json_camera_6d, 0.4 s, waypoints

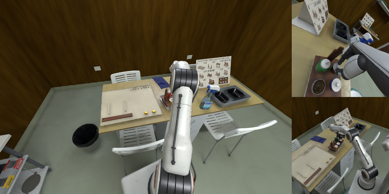R 353 -32 1014, -1 72 69, 100 4 -3, 8, tips 21 45 177, 22 85 178, 9 64 89, -14 61 79, -31 60 72. Base. Head -24 43. Camera 794, 0 -72 -69
{"arm": {"position": [0.353, -0.032, 1.014], "rotation": [0.053, -0.688, 0.724, 0.999, 0.045, -0.030], "gripper": 0.008, "thumb": [0.021, 0.045, 0.177], "index": [0.022, 0.085, 0.178], "middle": [0.009, 0.064, 0.089], "ring": [-0.014, 0.061, 0.079], "little": [-0.031, 0.060, 0.072]}, "base": [0.000, 0.000, 0.000], "head": [-0.417, 0.759]}

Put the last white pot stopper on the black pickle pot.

{"arm": {"position": [0.353, -0.024, 1.022], "rotation": [0.053, -0.688, 0.724, 0.999, 0.045, -0.030], "gripper": 0.007, "thumb": [0.022, 0.043, 0.177], "index": [0.022, 0.089, 0.178], "middle": [0.009, 0.062, 0.103], "ring": [-0.014, 0.057, 0.091], "little": [-0.030, 0.057, 0.081]}, "base": [0.000, 0.000, 0.000], "head": [-0.418, 0.759]}
